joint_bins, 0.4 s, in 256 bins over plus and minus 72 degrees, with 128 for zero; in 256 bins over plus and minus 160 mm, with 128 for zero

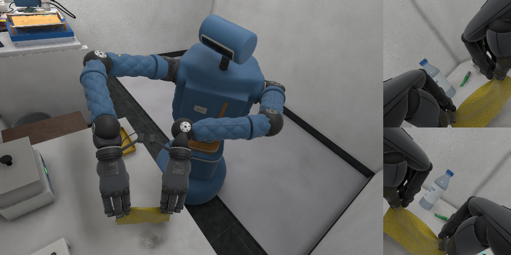R joints -49 138 65 83 92 -22 20, 774 -198 945, 38 22 -90, 80 41 44, 0, tips 16 39 124, 24 51 125, 6 51 124, -13 47 121. L joints 120 -8 -97 63 -137 78 -92, 743 -92 943, 45 3 -89, -88 -14 -45, 0, tips 17 -38 123, 24 -51 125, 6 -48 123, -13 -48 121. Torso joints 160. Camera 987 -76 1504, -71 0 -70, -16 97 17

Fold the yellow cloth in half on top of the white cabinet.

130 124 123 135 115 132 142 0 128 128 128 128 128 128 128 128 128 128 128 128 128 129 127 135 126 132 133 0 128 128 128 128 128 128 128 128 128 128 128 128 128
